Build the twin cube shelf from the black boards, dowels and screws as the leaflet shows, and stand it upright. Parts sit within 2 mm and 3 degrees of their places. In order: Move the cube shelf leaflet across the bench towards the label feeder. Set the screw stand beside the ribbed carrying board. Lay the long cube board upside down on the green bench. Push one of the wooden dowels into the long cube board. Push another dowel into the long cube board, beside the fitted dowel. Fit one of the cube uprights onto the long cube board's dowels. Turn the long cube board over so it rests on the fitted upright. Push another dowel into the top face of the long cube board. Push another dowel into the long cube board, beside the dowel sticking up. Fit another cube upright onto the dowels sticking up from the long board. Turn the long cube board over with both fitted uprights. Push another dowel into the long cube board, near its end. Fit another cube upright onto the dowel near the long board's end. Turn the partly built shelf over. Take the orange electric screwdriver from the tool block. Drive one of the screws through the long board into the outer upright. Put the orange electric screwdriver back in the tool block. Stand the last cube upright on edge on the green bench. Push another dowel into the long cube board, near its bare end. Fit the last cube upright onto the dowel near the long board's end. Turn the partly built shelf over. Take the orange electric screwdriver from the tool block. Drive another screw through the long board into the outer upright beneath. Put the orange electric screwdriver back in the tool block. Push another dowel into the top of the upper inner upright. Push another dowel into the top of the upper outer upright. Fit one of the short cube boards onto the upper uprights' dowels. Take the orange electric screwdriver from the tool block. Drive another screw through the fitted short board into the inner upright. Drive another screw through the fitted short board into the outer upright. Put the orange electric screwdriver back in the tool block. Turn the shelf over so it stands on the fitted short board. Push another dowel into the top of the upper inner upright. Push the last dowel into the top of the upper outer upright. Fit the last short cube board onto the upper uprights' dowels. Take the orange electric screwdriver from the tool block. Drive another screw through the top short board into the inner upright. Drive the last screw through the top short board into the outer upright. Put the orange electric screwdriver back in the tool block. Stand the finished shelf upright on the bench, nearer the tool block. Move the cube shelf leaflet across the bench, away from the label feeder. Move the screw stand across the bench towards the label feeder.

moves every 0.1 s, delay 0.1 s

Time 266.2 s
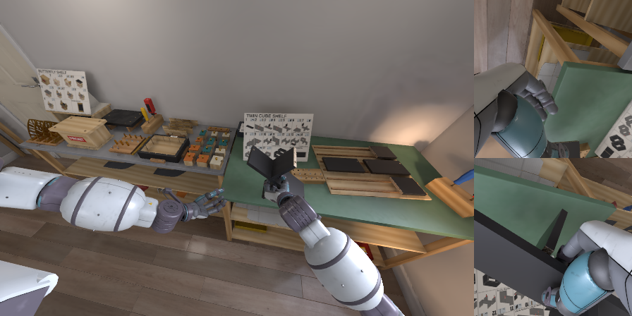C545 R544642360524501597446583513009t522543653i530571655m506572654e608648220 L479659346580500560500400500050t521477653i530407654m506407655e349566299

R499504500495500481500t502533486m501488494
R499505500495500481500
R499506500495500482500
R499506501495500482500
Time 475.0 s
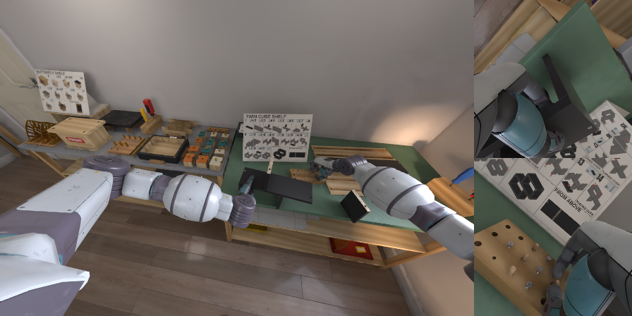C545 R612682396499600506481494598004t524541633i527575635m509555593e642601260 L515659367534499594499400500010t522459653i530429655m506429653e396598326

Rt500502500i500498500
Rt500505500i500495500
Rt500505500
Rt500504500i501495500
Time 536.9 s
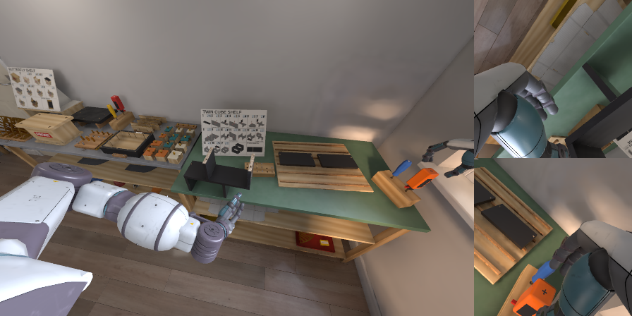C545 R710624361500600501483499599065t521516653i530601655m506600655e661573239 L499657339550501587500400500051t521478653i530407655m506407655e374594313

R500504500501504499500
R499507499500505500500
R498511500500505500500
R498517500500505500500
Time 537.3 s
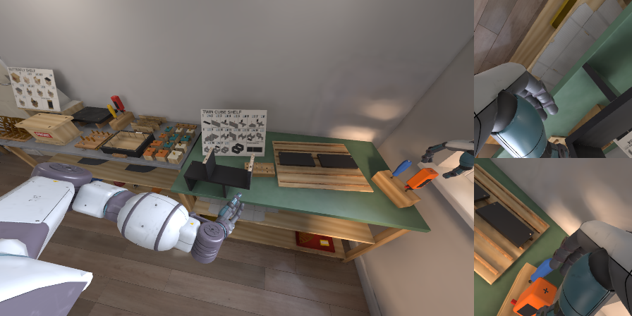C545 R710627361501600502489498599065t521516653i530601655m506600655e662574236 L499657339550500587500400500051t521478653i530407655m506407655e374594313

R498520501500504500500
R499522500
R500521500
R500518500
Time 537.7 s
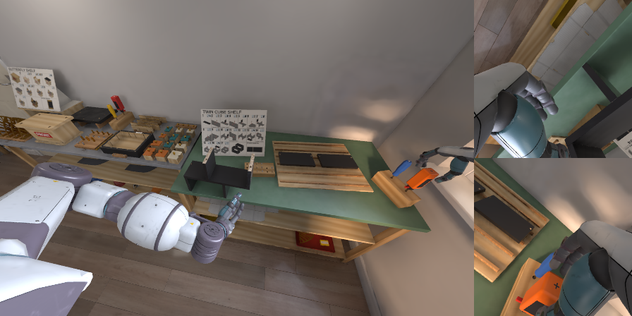C545 R710634361501600501493499600065t521516653i530601655m506600655e661576236 L499657339550501587500400500051t521478653i530407655m506407655e374594313

R500513500
R500507500
R500503500
R500501500
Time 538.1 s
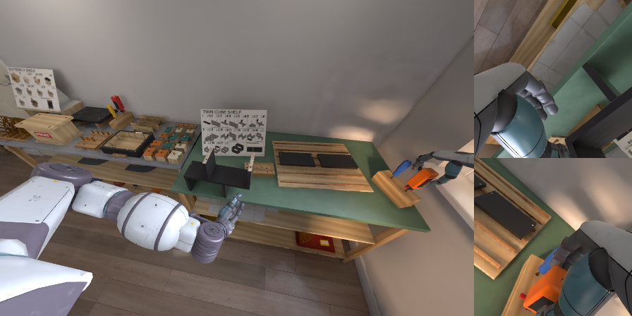C545 R710639361501600502493498600065t521516653i530601655m506600655e660579236 L499657339550501587500400500051t521478653i530407655m506407655e374594313

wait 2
Rt500505500i500497500m500496500
Rt500506500i500495500m500495500
Rt500506500i500495500m500495500
Rt500504500i500495500m500495500
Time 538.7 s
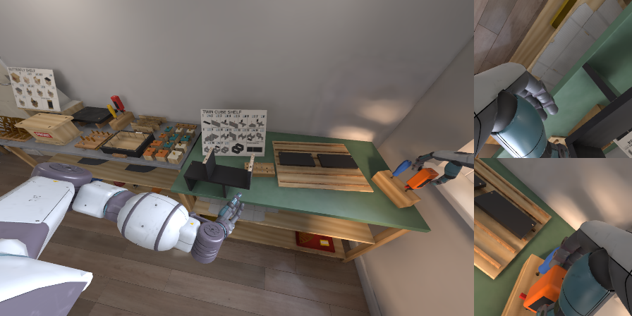C545 R710639361501600502493498600059t521519653i530598655m506597655e660579236 L499657339550501587500400500051t521478653i530407655m506407655e374594313

Rt500504500i500495500m500495500
Rt500504500i500495500m500494500
Rt500504500i500495500m500494500
Rt500504500i500495500m500494500
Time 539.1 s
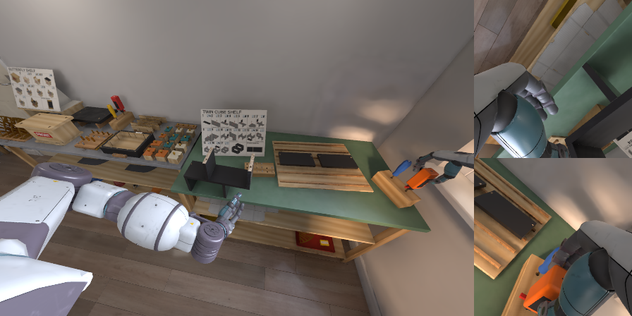C545 R710639361501600502493498600046t521524653i530591655m506590655e660579236 L499657339550501587500400500051t521478653i530407655m506407655e374594313

Rt500504500i500495500m500494500
Rt500504500i500495500m500494500
Rt500500499i500495500m500500499
Rt500508498i500496499m500497498
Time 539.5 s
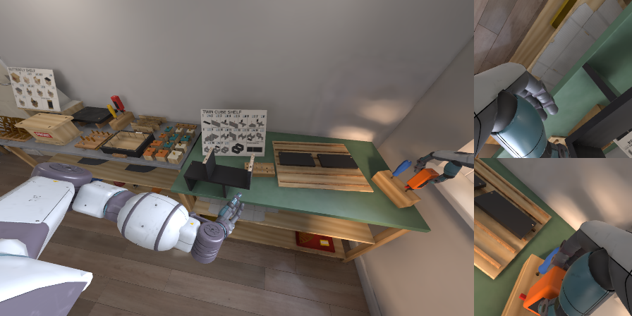C545 R710639361501600502493498600040t521526654i530586655m506586655e660579236 L499657339550501587500400500051t521478653i530407655m506407655e374594313

Rt502525494i500487496m500492497
Rt504539488i500478493m500487496
Rt504542485i500475491m501485495
Ri499474492
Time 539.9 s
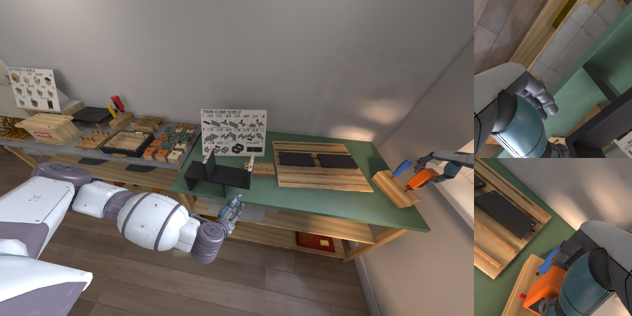C545 R710639361501600502493498600036t521528653i530585654m506585654e660579236 L499657339550501587500400500051t521478653i530407655m506407655e374594313

Rt504541486m501484495
Ri499474491
hold
R500498500
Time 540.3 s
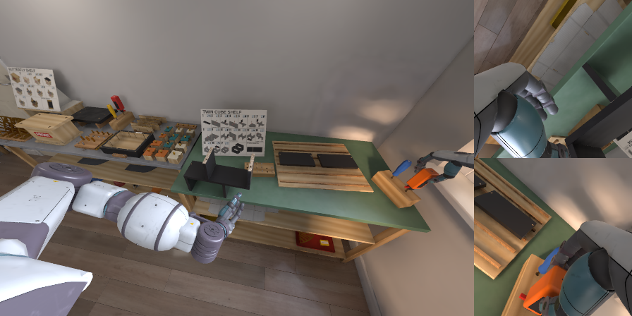C545 R710639361501600502493498600036t521529653i530585654m506585655e660579236 L499657339550501587500400500051t521478653i530407655m506407655e374594313

R500496500
R500490500
R500483500
R500478500
R499474500
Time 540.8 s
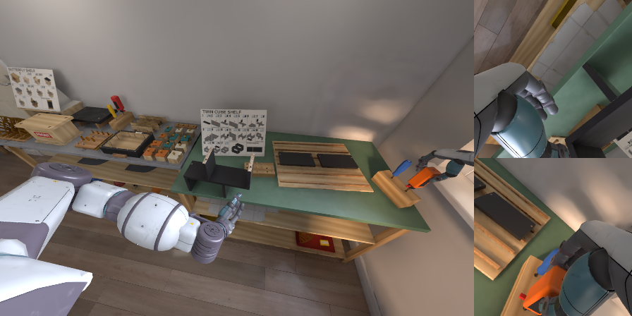C545 R710636361501600502493498600036t521529653i530585654m506585655e661578236 L499657339550501587500400500051t521478653i530407655m506407655e373594313

R499471500
R500470500
R500470500
R500471500e503486498
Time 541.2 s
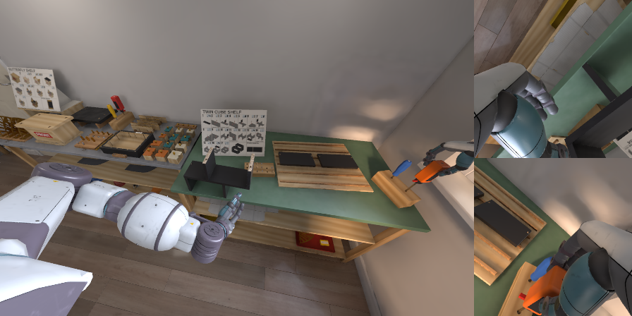C545 R710625361501600502493498600036t521529653i530585654m506585655e662574235 L499657339550500587500400500051t521478653i530407655m506407655e374594313

R500475500e503488498
R500481499e502493499
R499489500
hold
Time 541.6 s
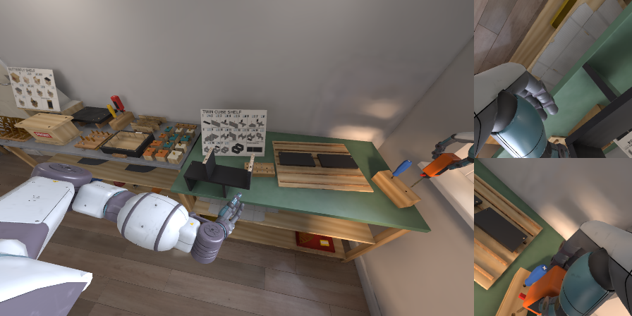C545 R710615361501600502493498600036t521529653i530585654m506585655e663570235 L499657338550501587500400501051t521478653i530407655m506407655e374594313

hold
hold
hold
B500501500
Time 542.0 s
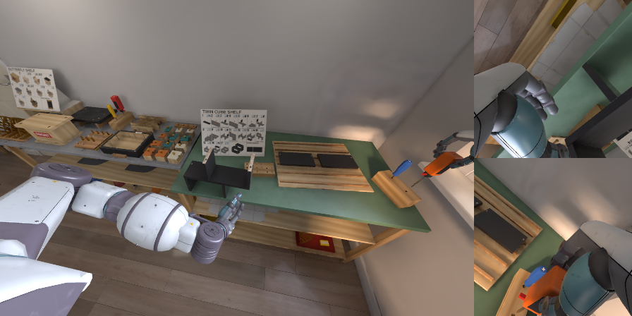C545 R710614361501600502493498600036t521529653i530585654m506585655e663569235 L498657338550501587500400500051t521478653i530407655m506407655e373594313

B500504500
B500509500
B500514500
B500518500
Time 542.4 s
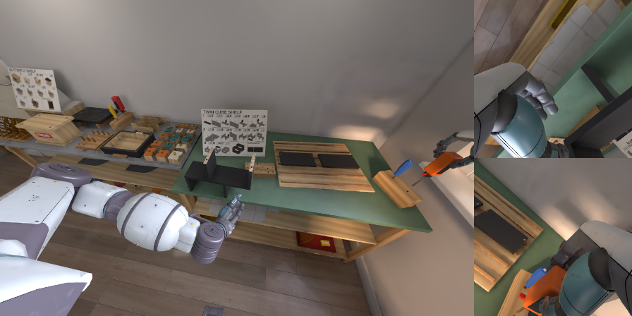C545 R710614361500600502493498600036t521529653i530585654m506585655e663569235 L498657338550501587501400500051t521478653i530407655m506407655e373594313

R497497500 B500522501
B500526501
B500529500
B500532500
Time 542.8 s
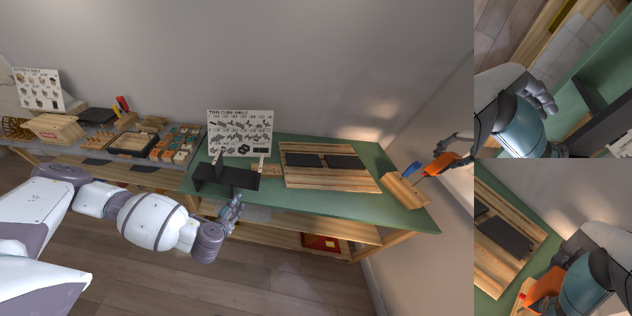C545 R710614361501600502493498600036t521529653i530585654m506585655e664569235 L498657338550501587500400500051t521478653i530407655m506407655e375594313

B500535500
B500537501
B500539501
B500540501
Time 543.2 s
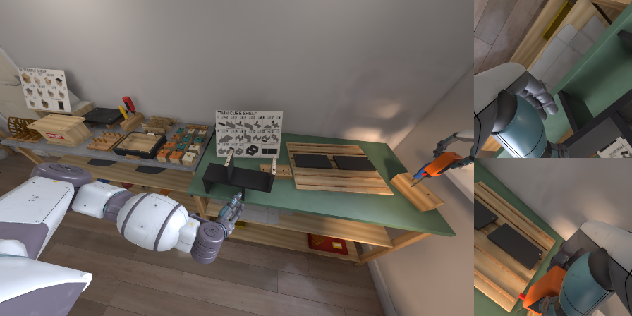C545 R710614361501600502493498600036t521529653i530585654m506585655e665569234 L498657338550501587500400500051t521478653i530407655m506407655e375594313

B500540500
B501540500
B501539500
B500538501
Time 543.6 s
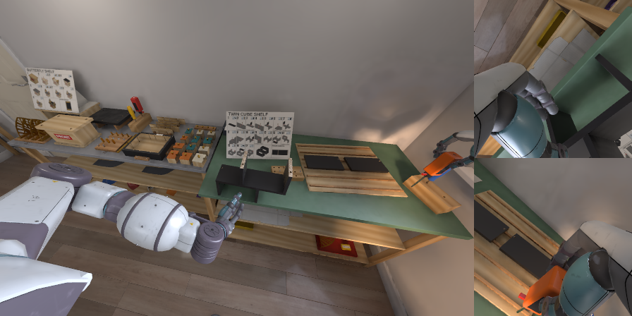C545 R710614361501600502493498600036t521529653i530585654m506585655e665569234 L499657338550501587500400500051t521478653i530407655m506407655e376594313

B500536501
B500534501
B500531500
B500527500
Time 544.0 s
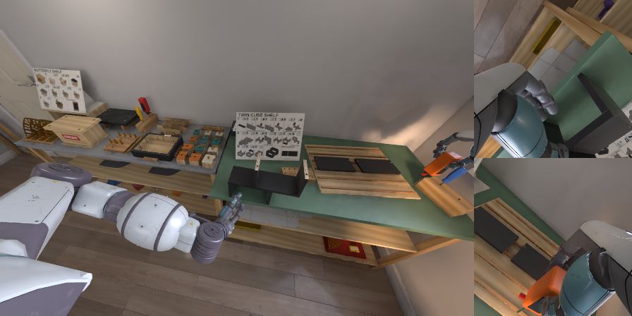C545 R710614361501600502493498600036t521529653i530585654m506585655e663569235 L499657338550501587500400500051t521478653i530407655m506407655e374594313

B500524500
B500520500
B500516500
B500511500
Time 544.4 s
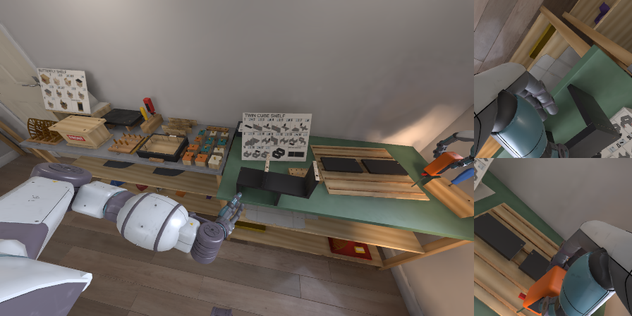C545 R710614361501600502493499600036t521529653i530585654m506585655e664569234 L499657338550501587500400501051t521478653i530407655m506407655e374594313

B500506500
hold
hold
hold
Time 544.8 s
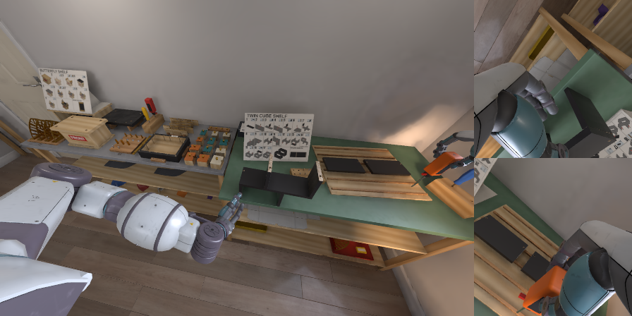C545 R710614361501600502493498600036t521529653i530585654m506585655e663569235 L499657338550501587500400500051t521478653i530407655m506407655e374594313

hold
hold
L499502501499500498500
L499505502499500495500
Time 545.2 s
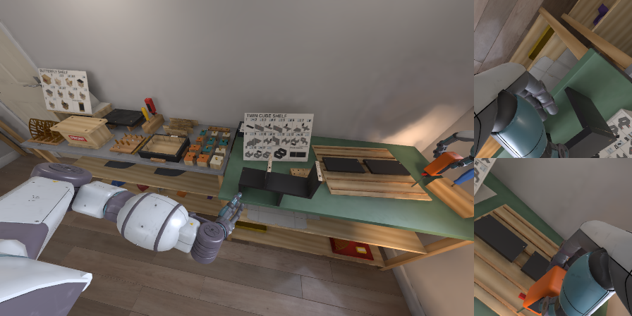C545 R710614361501600502493498600036t521529653i530585654m506585655e663569235 L499657338550501587500400501051t521478653i530407655m506407655e374594313

L499509505498499492500
L499512506496499488500
L499514508495499485500
Rt505541486m500484494 L498516509494499483500
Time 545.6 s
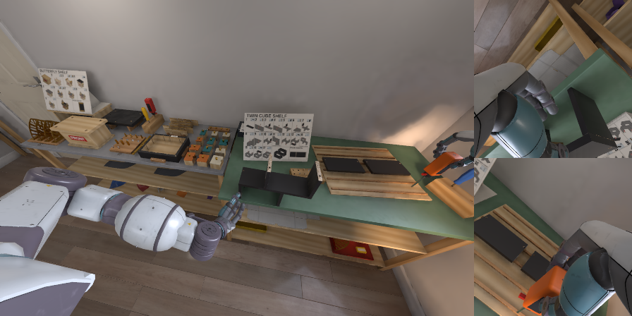C545 R710614361501600502493498600036t521529653i530585654m506585655e663569235 L498661341549497587487401505051t521478653i530407655m506407655e371595310

L498516508494499482500
L498514507494499481500
L498513506493499482500
L498511505493499482500e489506484
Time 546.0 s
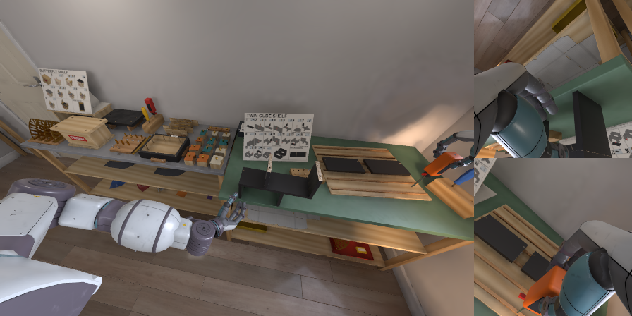C545 R710614361501600502493498600036t522529653i530585654m506585655e663569235 L498667344545493589462408512051t521478653i530407655m506407655e365598303

L498508503493499482500e490507483
L498506502493498482500e491509481
L499504500492498482500e492510480
L499503499492497482500e493510480
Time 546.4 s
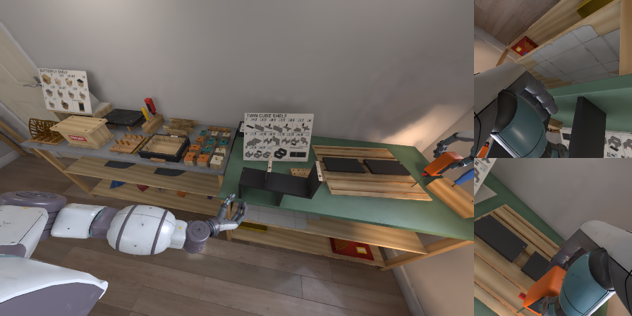C545 R710614361501600502493498600036t522529653i530585654m505585655e663569235 L497670346540491591440423519051t521478653i530407655m506407655e362601295

L499502498492497483500
L499500499493497483500
L499500498493497482500
L500500498493497482500
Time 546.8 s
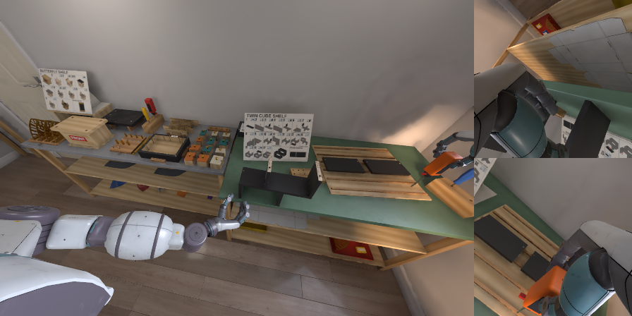C545 R710614361501600502493498600036t522529653i530585654m505585655e663569235 L497670346534493594422443524051t521478653i530407655m506407655e359606288

L501499499493497483500
L502500499493497483500e501510489
L501502501493497483500
L502503502493497483500
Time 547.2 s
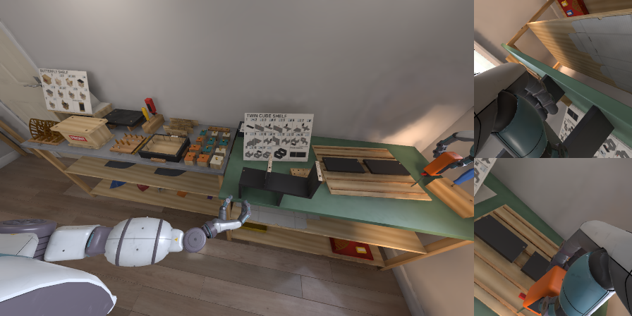C545 R710614361501600502493498600036t522529653i530585654m505585655e663569235 L497671345528495596409466525051t521478653i530407655m506407655e359611281

L502504503493497483500
L503504503493497483500
L502504503495498486500
L501503503496499489500
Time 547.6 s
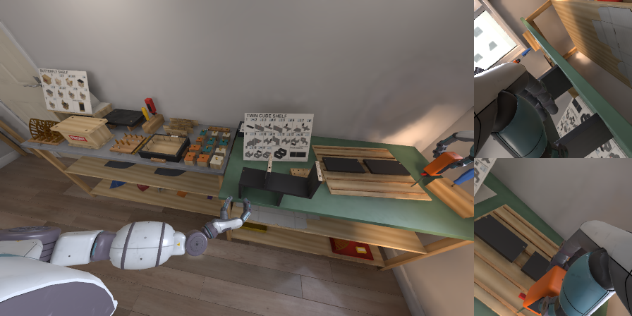C545 R710614361501600502493498600036t522529653i530585654m505585655e663569235 L498673347523499597403493523051t521478653i530407655m506407655e361616278

L501502502498499493500
hold
L500501500500500499500
hold
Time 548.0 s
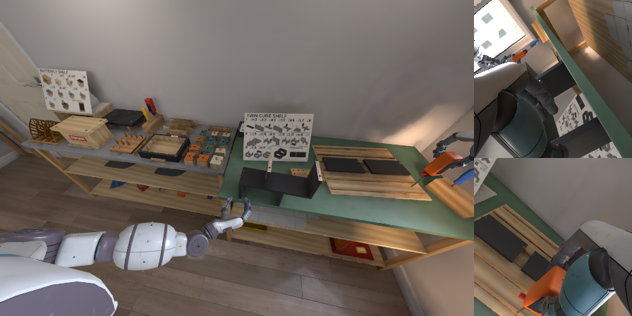C545 R710614361501600502493498600036t522529653i530585654m505585655e663569235 L498673347522500598402500522051t521478653i530407655m506407655e362617278

hold
hold
L501500504
L502500510500500501500
L503500518
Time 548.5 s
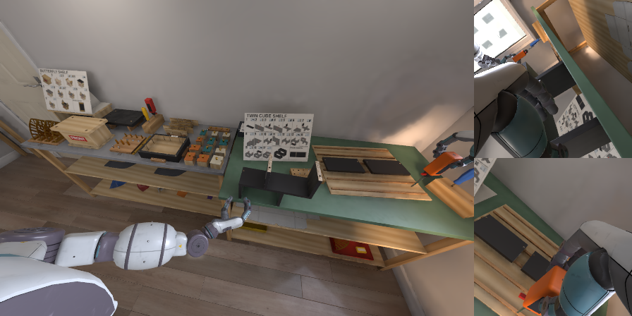C545 R710614361501600502493498600036t522529653i530585654m505585655e663569235 L498673349522500597403500522051t521478653i530407655m506407655e363617279

L504500523501500501500e506499513
L505500527
L506500529
L506499528
